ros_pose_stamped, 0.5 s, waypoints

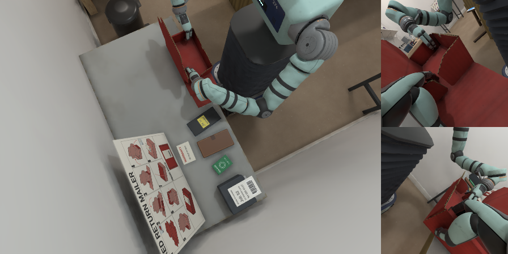R 407 -153 828, 9 1 -100, 2 100 1, 4, tips 15 34 103, 18 50 103, 4 51 103. L 470 75 799, 2 -2 -100, 1 100 -2, 81, tips 8 29 91, 17 -106 93, 2 -108 91. Base. Camera 660 413 1772, -8 -16 -98, -90 44 0
right_pose: {position: {x: 0.4070, y: -0.1533, z: 0.8285}, orientation: {x: 0.009, y: 0.999, z: 0.003, w: 0.043}}
right_gripper: {position: 0.0040}
right_thumb: {thumb_x: 0.0147, thumb_y: 0.0338, thumb_z: 0.1027}
right_index: {index_x: 0.0178, index_y: 0.0499, index_z: 0.1031}
right_middle: {middle_x: 0.0035, middle_y: 0.0509, middle_z: 0.1026}
left_pose: {position: {x: 0.4697, y: 0.0748, z: 0.7990}, orientation: {x: 0.003, y: 1.000, z: -0.011, w: 0.008}}
left_gripper: {position: 0.0806}
left_thumb: {thumb_x: 0.0075, thumb_y: 0.0292, thumb_z: 0.0905}
left_index: {index_x: 0.0173, index_y: -0.1057, index_z: 0.0926}
left_middle: {middle_x: 0.0024, middle_y: -0.1084, middle_z: 0.0911}
base: {forward: 0.0000, left: 0.0000, turn_left: 0.000}

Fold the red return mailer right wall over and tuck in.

right_pose: {position: {x: 0.4079, y: -0.1515, z: 0.8325}, orientation: {x: 0.017, y: 0.994, z: 0.071, w: 0.086}}
right_gripper: {position: 0.0000}
right_thumb: {thumb_x: 0.0164, thumb_y: 0.0603, thumb_z: 0.0873}
right_index: {index_x: 0.0168, index_y: 0.0399, index_z: 0.0984}
right_middle: {middle_x: 0.0035, middle_y: 0.0462, middle_z: 0.1002}
left_pose: {position: {x: 0.4696, y: 0.0748, z: 0.7847}, orientation: {x: -0.003, y: 1.000, z: -0.002, w: -0.001}}
left_gripper: {position: 0.0798}
left_thumb: {thumb_x: 0.0125, thumb_y: 0.0176, thumb_z: 0.0981}
left_index: {index_x: 0.0169, index_y: -0.0997, index_z: 0.0965}
left_middle: {middle_x: 0.0037, middle_y: -0.1046, middle_z: 0.0938}
base: {forward: 0.0000, left: -0.0002, turn_left: 0.000}
